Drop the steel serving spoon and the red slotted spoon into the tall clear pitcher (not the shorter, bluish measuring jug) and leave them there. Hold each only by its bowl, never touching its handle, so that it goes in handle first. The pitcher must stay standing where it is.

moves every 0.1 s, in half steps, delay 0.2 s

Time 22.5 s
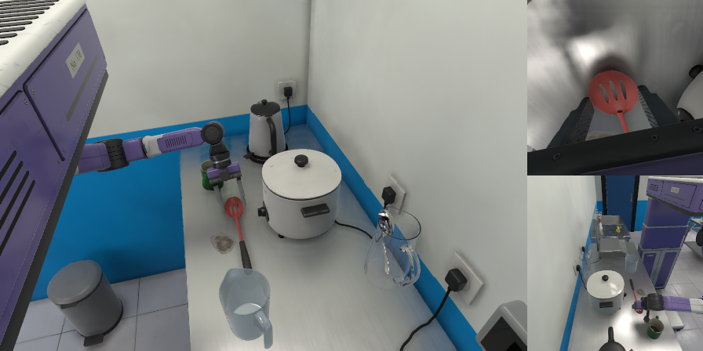C540 R464704457519589458597489522065e368649466

R501452490517500504500
R503438486522500505500
R505428485528500506500
R506420482533500508500
R507416481533500508500
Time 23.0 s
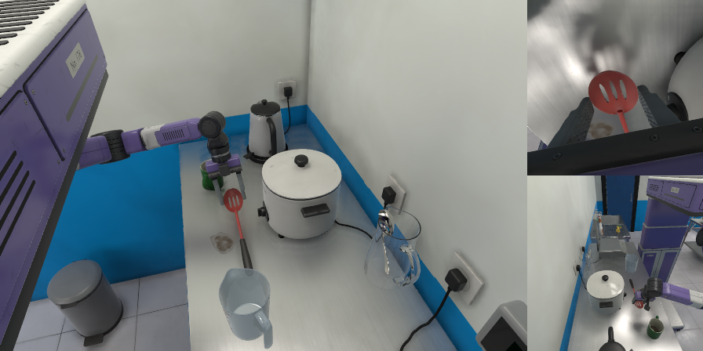C540 R465692454516595474597489520065e369643469

R509416480536500508500
R511418479536500508500e559392520
R512420481536500508500e563364515
R511424484534502509500e563356503
R510428482534502509500
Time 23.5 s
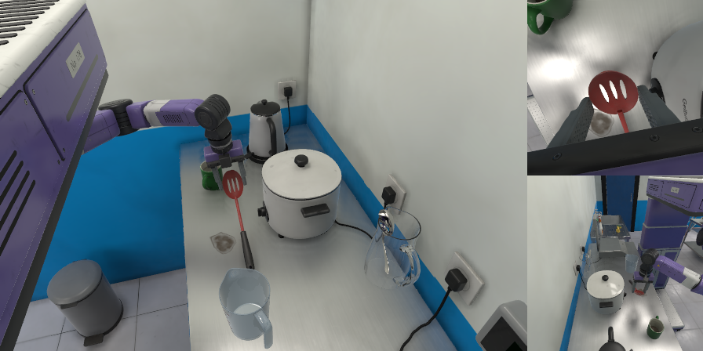C540 R467670449508599508598490517065e382621475

R511432484535502507500e566360471
R514436484535504507500e564350458
R512436485535508507500e560390453
R513436483535510507500e561428450
R516434483535510507500e557444451
